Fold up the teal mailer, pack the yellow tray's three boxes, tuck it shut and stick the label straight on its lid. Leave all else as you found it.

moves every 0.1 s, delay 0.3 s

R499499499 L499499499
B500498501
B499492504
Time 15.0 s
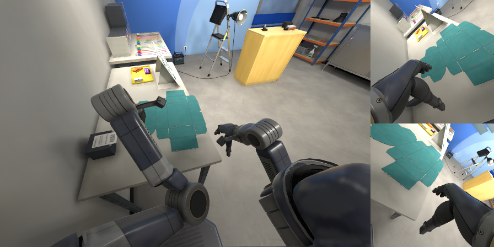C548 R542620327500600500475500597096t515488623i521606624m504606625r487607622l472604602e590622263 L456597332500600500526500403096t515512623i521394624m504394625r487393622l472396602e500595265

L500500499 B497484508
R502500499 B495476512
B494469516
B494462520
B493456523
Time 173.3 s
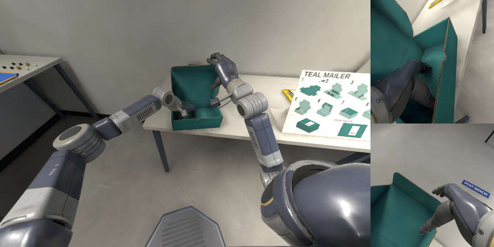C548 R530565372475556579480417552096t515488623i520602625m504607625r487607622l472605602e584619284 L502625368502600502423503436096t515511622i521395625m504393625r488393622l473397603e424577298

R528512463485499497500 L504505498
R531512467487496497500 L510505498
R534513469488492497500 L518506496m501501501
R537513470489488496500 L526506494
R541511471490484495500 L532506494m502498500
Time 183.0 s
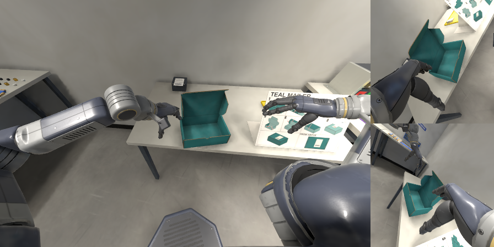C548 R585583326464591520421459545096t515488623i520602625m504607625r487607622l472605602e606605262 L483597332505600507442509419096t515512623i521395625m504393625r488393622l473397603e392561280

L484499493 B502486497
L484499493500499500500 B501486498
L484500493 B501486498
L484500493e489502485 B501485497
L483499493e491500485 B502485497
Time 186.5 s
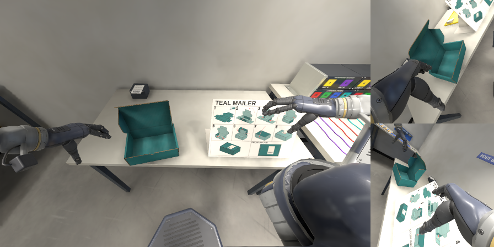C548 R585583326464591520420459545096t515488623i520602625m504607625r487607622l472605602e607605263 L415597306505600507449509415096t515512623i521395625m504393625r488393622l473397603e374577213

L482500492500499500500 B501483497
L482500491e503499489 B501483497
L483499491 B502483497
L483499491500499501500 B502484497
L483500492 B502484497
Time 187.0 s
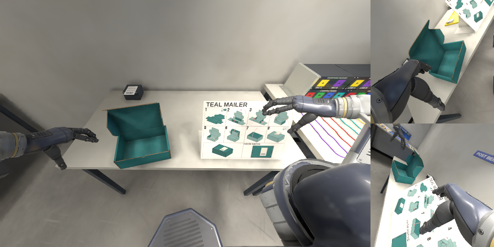C548 R585583326464591520420459545096t515488623i520602625m504607625r487607622l472605602e607605263 L405597302505600508450509414096t515512623i521395625m504393625r488393622l473397603e376579207

L483500491 B501483497
L483499491500499500500 B501483497
L484499491 B501484497
L484499491e502497494 B502485497
L483500492 B502484497
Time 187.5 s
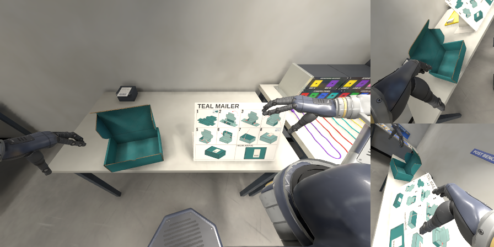C548 R585583326464591520420459545096t515488623i520602625m504607625r487607622l472605602e607605263 L396597297504600507451509413096t515512623i521395625m504393625r488393622l473397603e378580202

L484501492500499500500 B502484497
L485500492 B501485497
L485499491 B501485497
L485499491 B501485498
L485500492500499500500 B502486498
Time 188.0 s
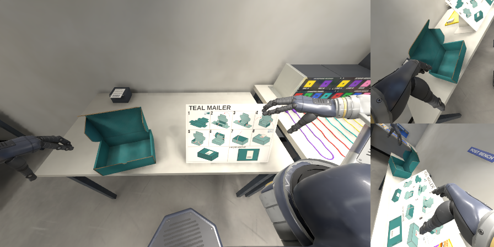C548 R585583326464591520420459545096t515488623i520602625m504607625r487607622l472605602e606605263 L388597294504600508452509413096t515512623i521395625m504393625r488393622l473397603e378580199

L486500492e501497496 B502486497
L485500493e501496496 B501486497
L486499492 B501486498
L487499491500499500500 B501486498
L487500492 B501487497
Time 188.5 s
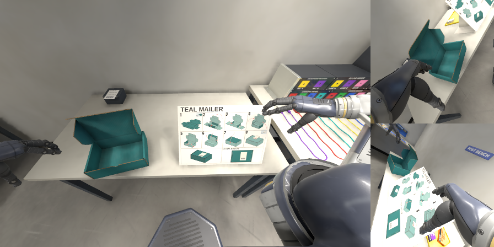C548 R585583326464591520420459545096t515488623i520602625m504607625r487607622l472605602e606605263 L380597290504600508452509412096t515512623i521395625m504393625r488393622l473397603e379581197

L488500494 B501487497
L487500493 B502488498
L487499492 B502488498
L488499493500499500500 B501488498
L489500493 B501488498
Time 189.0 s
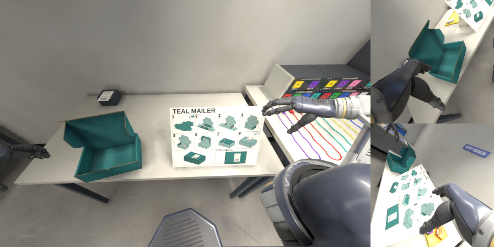C548 R585584327464591520420459545096t515488623i520602625m504607625r487607622l472605602e606606263 L372598286504600508453509412096t515512623i521395625m504393625r488393622l473397603e380581196

L490499493e500496497 B501489498
L489499493 B501489498
L489500494 B501489498
L490500494 B501490498
L491499494500499500500 B501491498
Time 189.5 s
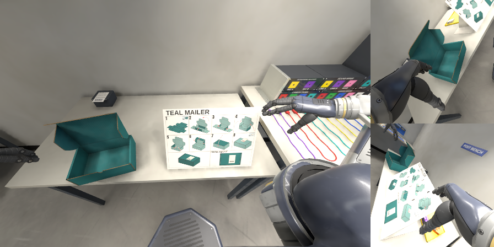C548 R585584326464591520420459545096t515488623i520602625m504607625r487607622l472605602e607606263 L365597282504600508454509412096t515512623i521395625m504393625r488393622l473397603e380580195

L491499494 B501491498
L491500494 B501491499
L492500495 B501491499
L492499495 B501491498
L492499495 B500492498
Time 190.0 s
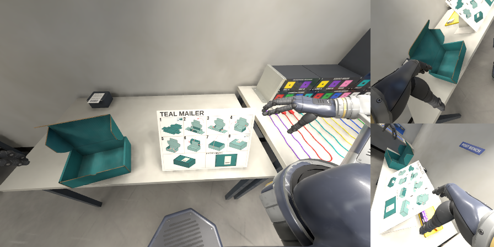C548 R585584327464591520420459545096t515488623i520602625m504607625r487607622l472605602e607606263 L360597279505600508455509411096t515512623i521395625m504393625r488393622l473397603e381579195

L493499495 B500493499
L493500495500499501500e500496498 B501493499
L493500495 B501493499
L494500496 B501494499
L495499496 B500494499
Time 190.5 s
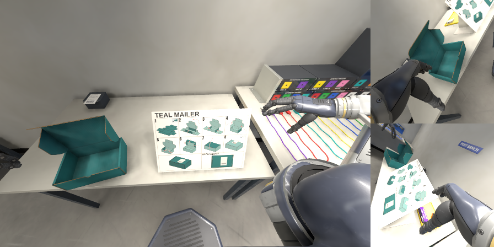C548 R585584327464591520420459545096t515488623i520602625m504607625r487607622l472605602e607606263 L356597277504600508455509411096t515512623i521395625m504393625r488393622l473397603e380578195

L495499496 B500494499
L496499496 B500495499
L496499496 B501496499
L496500497 B501496499
L496500498 B501496499
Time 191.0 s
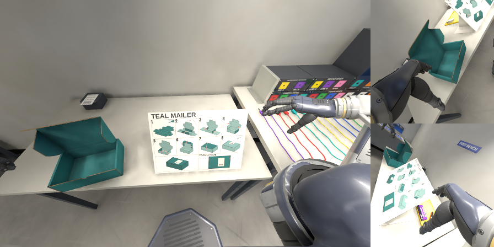C548 R585584326464591520420459545096t515488623i520602625m504607625r487607622l472605602e606606263 L353597276504600508455509411096t515512623i521395625m504393625r488393622l473397603e380578195

L497500498 B500497499
L498499497 B500497500
L498499497
B500498500
L499500499
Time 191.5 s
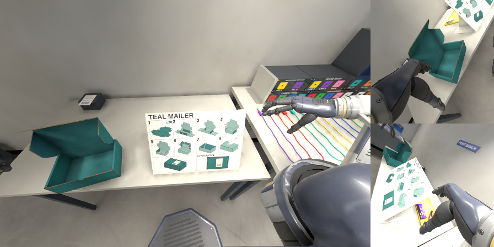C548 R585584326464591520420459545096t515488623i520602625m504607625r487607622l472605602e607606263 L351597274504600508455508411096t515512623i521395625m504393625r488393622l473397603e380577196

hold
B500499500
hold
hold
L500499499
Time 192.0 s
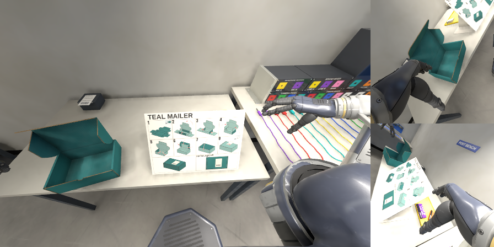C548 R585584327464591520420459545096t515488623i520602625m504607625r487607622l472605602e607606263 L350597274504600508455508411096t515512623i521395625m504393625r488393622l473397603e380577196

hold
hold
hold
R510506519500498499500
R518512538499495498500e508483522
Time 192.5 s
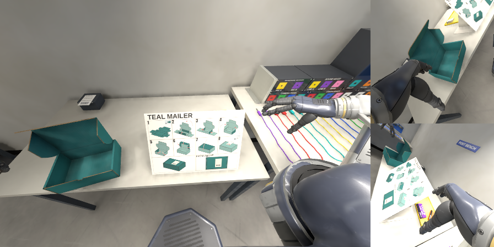C548 R585584327464591520420459545096t515488623i520602625m504607625r487607622l472605602e607606263 L350597274504600508455508411096t515512623i521395625m504393625r488393622l473397603e380577196

R516515545499493497500e512474522
R512516545499493497500e511473523
R507517542499493496500e509472524
R501519540499492495500e503475529
R494521540499491494500e496478536
